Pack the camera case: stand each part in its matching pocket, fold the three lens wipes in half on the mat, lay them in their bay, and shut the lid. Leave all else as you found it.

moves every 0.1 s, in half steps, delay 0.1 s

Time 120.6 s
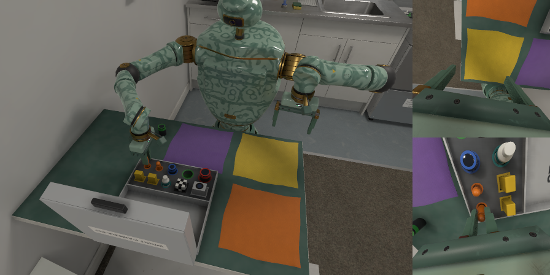C543 R442684407500600500477500403016e418633476 L572651419500600500405500532110e641610438

R501508501
R500508503
R499510501
R500510500
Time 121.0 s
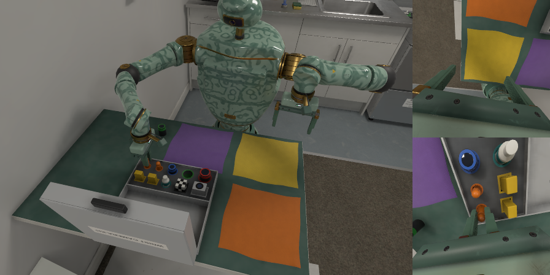C543 R442686407500600500477500403016e418634476 L572651419500600500405500532110e641610438

R501510501
R501510501
R499508501
R500508500
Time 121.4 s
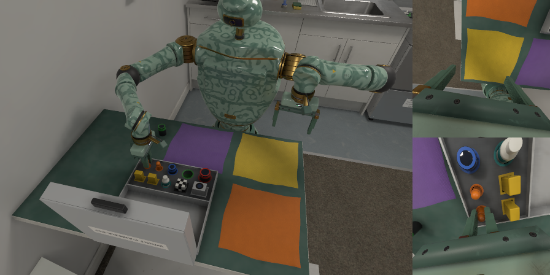C543 R442689407500600500477500403016e418635476 L572651419500600500405500532110e641610438

R499508501
R499498501
hold
hold
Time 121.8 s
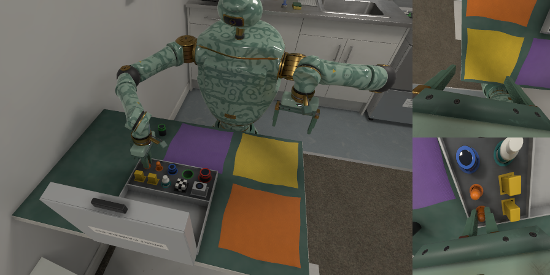C543 R441689407500600500477500403017e418635476 L572651419500600500405500532110e641610438

hold
R501500501
hold
R501500501500500500510
R500500503500500500507
